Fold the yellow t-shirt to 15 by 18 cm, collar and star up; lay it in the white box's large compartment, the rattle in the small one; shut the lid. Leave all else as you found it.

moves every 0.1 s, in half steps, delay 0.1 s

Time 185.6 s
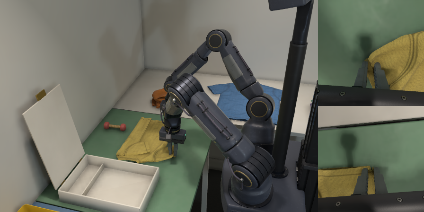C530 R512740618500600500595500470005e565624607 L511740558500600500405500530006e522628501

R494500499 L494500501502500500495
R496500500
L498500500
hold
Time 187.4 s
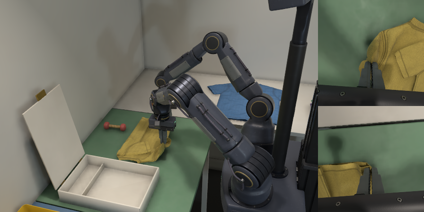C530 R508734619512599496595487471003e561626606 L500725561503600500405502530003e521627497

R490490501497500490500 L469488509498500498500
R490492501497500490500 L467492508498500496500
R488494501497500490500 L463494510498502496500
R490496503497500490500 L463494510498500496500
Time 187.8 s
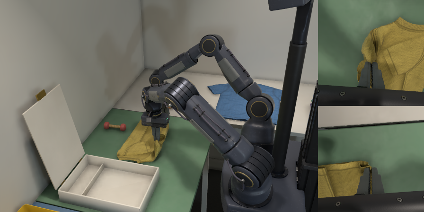C530 R506732620519598494594480471003e558629607 L492723563505600499405505530003e518630498

R490496503497500490500 L465496510500500496500
R490496503497500490500 L465498510500500496500
R490498501497500490500 L465502510498500496500
R492500501499500492500 L465508508498500496500
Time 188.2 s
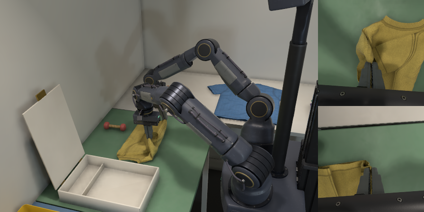C530 R503732621527596492592472472003e553634607 L484722566508600498405509530003e514636501

R492502501499500492500 L465514508498500496500
R492502501497500492500 L467518506498500496500
R494506499497500490500 L471520507498500496500
R496506500497500492500 L475520507
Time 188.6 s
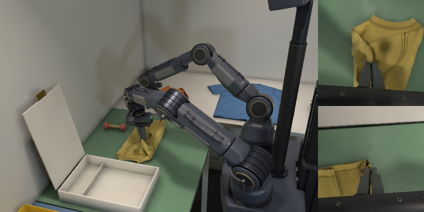C530 R501732622533594490590465472003e549639607 L477726568512599496405513530003e511645506

R498504500499500494500 L479520506500500498500
R500504500499500494500 L481520504498500496500
R500506498499500494500 L483520504
R500508498499500494500 L486520502500500498500
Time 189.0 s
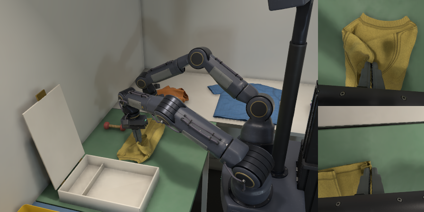C530 R500734622538592488588460473003e545643607 L472730570515599496406515530003e509653510

R500504498499500494500 L488516501500500498500
R500502498499500494500 L492512501498500496500
L496506500
hold
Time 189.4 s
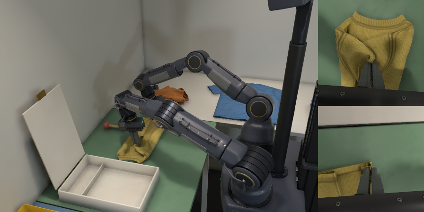C530 R500735622542590487586456474003e543647607 L469734571517598495406518530003e508660513

R502498498
hold
hold
R500500498502500504500 L496500500
R500498498503500508509 L492500501500500500510
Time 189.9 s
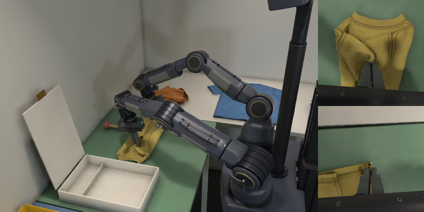C530 R500735622542590487586456474003e543648607 L469734571517598495406518530003e508660514

R500498498503500508500 L492502501502500502500
R498496498503500510517 L490500501502500504518
R496498500504500515500 L488500501501500506500
R494500501506500521525 L488500503503500508516
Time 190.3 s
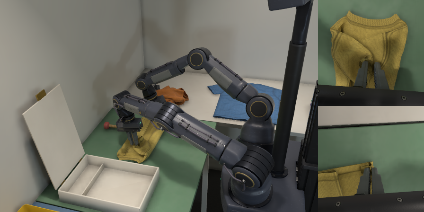C530 R500735622535593489589463473007e545644607 L466734572515599496406516530019e508663515

R494500499507500525500 L490498503505500513500
R492498499507500527504 L492496501505500513504
R492498501509500527500 L494496499503500512500
R492500503509500525500 L492500499503500510500
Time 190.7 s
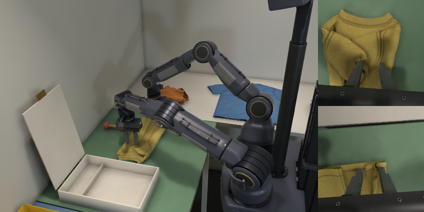C530 R498736622518598494594481471032e551637607 L464734573507600498405507530033e509660514

R488500503507500525500e519476494 L488498501503500508500
R482498502506500523500 L484498502503500508500
R477498504504500515500 L479498506
R477498508 L477496508
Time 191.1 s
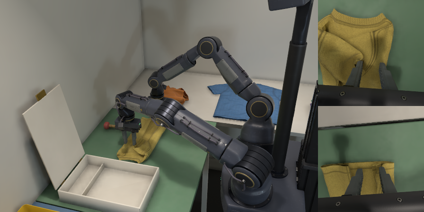C530 R495736623501600500596499471032e555631607 L461734573501600500405500530033e509658513

R475492507 L477492506
R479482506 L479484504
R488468501 L488470501
R496456500 L498460498
